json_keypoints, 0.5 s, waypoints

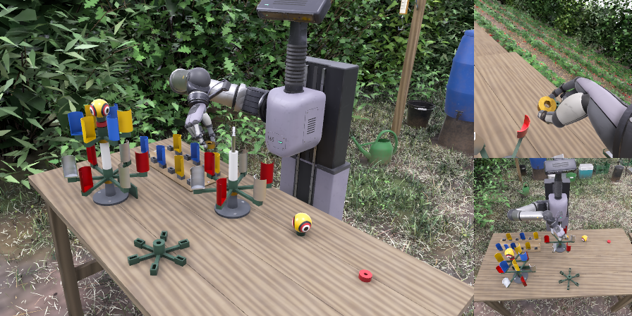R 441 32 277, -15 47 -87, 95 31 0, 16, tips 14 19 104, 14 59 105, 5 38 53, -8 36 47. Base. Camera 1062 841 686, -61 -68 -41, -75 66 2
{"arm": {"points": [459.9, -24.6, 381.1, 424.2, 26.2, 276.7, 458.8, 37.6, 276.8], "thumb": [13.7, 19.4, 104.3], "index": [14.2, 59.0, 105.2], "middle": [5.4, 37.9, 52.8], "ring": [-8.3, 36.0, 46.8]}, "base": [0.0, 0.0, 0.000]}

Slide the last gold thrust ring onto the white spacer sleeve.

{"arm": {"points": [393.7, -30.4, 431.3, 340.3, -0.5, 327.6, 353.6, 15.8, 327.6], "thumb": [16.2, 40.4, 98.3], "index": [15.9, 39.0, 99.0], "middle": [5.4, 37.9, 52.7], "ring": [-8.3, 35.6, 47.2]}, "base": [-0.2, -0.1, 0.000]}
